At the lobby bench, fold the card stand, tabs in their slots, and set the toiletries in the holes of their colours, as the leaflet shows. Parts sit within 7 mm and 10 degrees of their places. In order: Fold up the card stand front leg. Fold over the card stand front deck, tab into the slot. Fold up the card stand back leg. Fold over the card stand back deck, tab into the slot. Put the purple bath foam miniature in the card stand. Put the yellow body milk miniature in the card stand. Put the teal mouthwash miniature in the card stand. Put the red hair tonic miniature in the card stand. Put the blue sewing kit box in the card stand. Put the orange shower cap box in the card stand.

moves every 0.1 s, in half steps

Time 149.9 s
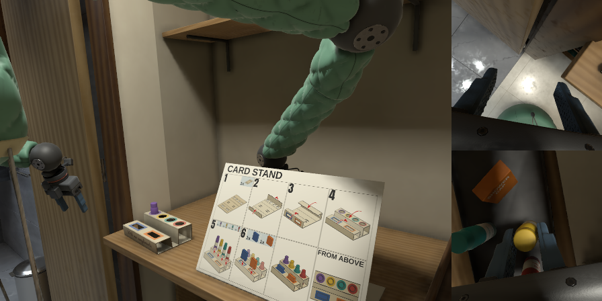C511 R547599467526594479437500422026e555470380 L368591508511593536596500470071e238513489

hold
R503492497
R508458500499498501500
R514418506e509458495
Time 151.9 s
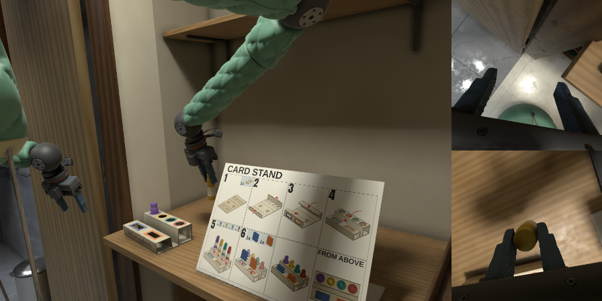C511 R482574510525594523569499428026e540454418 L368591508511593536596500471071e239513489

R370528500501436501500e455518560
R370528497500442500500e454524559
R378522501500452500500e451520559
R385522500500460500500e448522559
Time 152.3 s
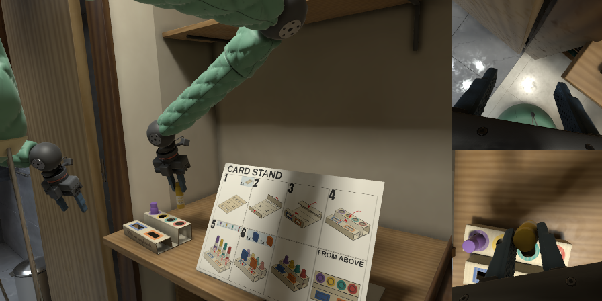C511 R455580511513594531593500462026e530457429 L368591508511593536596500471071e239514489

R414516501501476501500e456522546
R448510499501490501500
R475506496
hold
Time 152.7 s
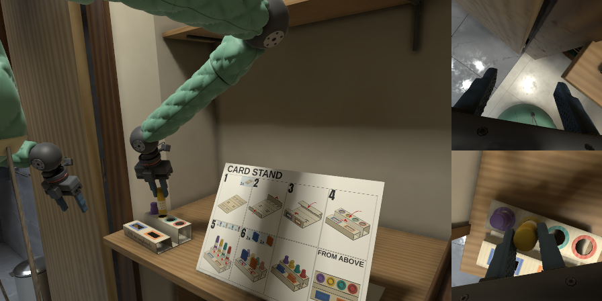C511 R442583511509594533596500473026e524460436 L368591508511593536596500470071e239514489

R502496496500500500500
hold
R499498499
R499502499497500503500
